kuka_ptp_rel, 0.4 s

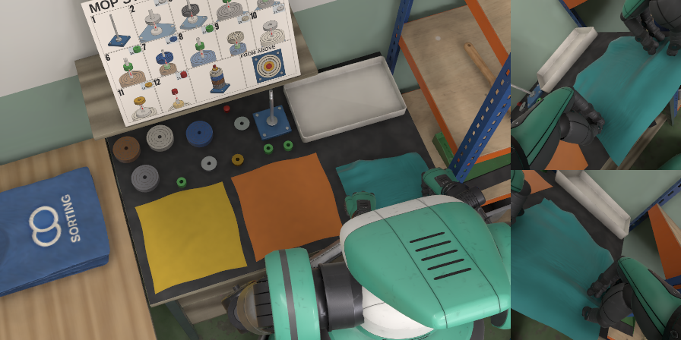R joints -19 31 -10 118 16 -53 12, 368 -219 15, 2 0 -100, 98 20 2, 19, tips 15 15 124, 21 47 124, 4 51 126, -13 48 122, -28 90 109. L joints 12 19 -64 108 -14 -74 59, 328 -41 14, 1 -1 -100, -98 17 -1, 0, tips 14 -42 123, 21 -47 125, 5 -48 124, -13 -47 122, -28 -49 109. Torso joints 358. Base. Camera -261 254 1709, 41 -1 -91, -12 -99 -4

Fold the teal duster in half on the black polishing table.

R: GRIP(0.0)
R: SET_thumb({thumb_x 3.1, thumb_y 40.0, thumb_z -12.1})
R: SET_index({index_x -1.7, index_y -18.3, index_z -9.5})
R: SET_middle({middle_x 0.9, middle_y -9.0, middle_z -5.2})
R: SET_little({little_x 0.6, little_y -1.7, little_z 0.4})
L: PTP_REL {A1 -0.06, A2 0.01, A3 -0.02, A4 -0.21, A5 -0.07, A6 0.24, A7 0.09}
L: SET_thumb({thumb_x 0.4, thumb_y -2.4, thumb_z -1.4})
L: SET_index({index_x 0.1, index_y 1.4, index_z -1.0})
L: SET_middle({middle_x -0.1, middle_y 1.2, middle_z -0.3})
